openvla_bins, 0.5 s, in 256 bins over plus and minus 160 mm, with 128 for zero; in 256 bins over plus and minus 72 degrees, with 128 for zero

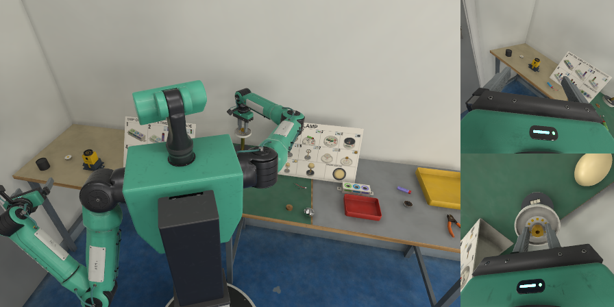R 72 -140 1669, 1 78 62, -73 -42 54, 34. L -735 124 1097, -24 -42 87, 94 -33 9, 110. Base. Camera 1945, -2 -78 -62

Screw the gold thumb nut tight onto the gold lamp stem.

128 128 128 128 127 127 0 128 128 128 128 128 128 255 128 128 128
